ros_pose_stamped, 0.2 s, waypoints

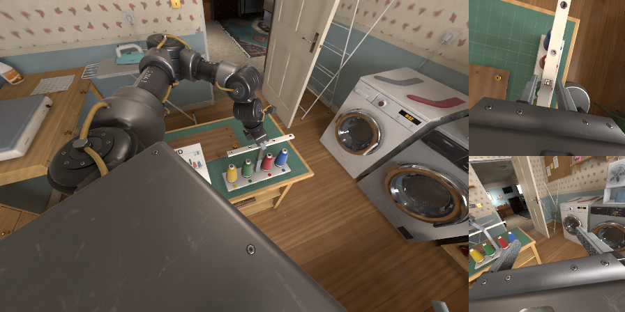R 371 -360 1104, 88 47 -7, 47 -88 0, 110. L 497 259 1043, 33 -17 -93, -47 -88 0, 36. Base. Head 43 54. Camera 104 50 1548, 43 40 -81, 68 -73 0
right_pose: {position: {x: 0.3711, y: -0.3599, z: 1.1038}, orientation: {x: -0.710, y: -0.176, z: -0.662, w: 0.165}}
right_gripper: {position: 0.1100}
left_pose: {position: {x: 0.4974, y: 0.2592, z: 1.0430}, orientation: {x: 0.953, y: -0.236, z: 0.183, w: 0.043}}
left_gripper: {position: 0.0357}
base: {forward: 0.0000, left: 0.0000, turn_left: 0.000}
head: {pan: 0.748, tilt: 0.945}

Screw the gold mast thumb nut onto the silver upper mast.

right_pose: {position: {x: 0.3712, y: -0.3598, z: 1.1038}, orientation: {x: -0.710, y: -0.176, z: -0.662, w: 0.165}}
left_pose: {position: {x: 0.4984, y: 0.2628, z: 1.0669}, orientation: {x: 0.956, y: -0.227, z: 0.181, w: 0.045}}
left_gripper: {position: 0.0387}
base: {forward: -0.0001, left: 0.0000, turn_left: 0.000}
head: {pan: 0.746, tilt: 0.945}
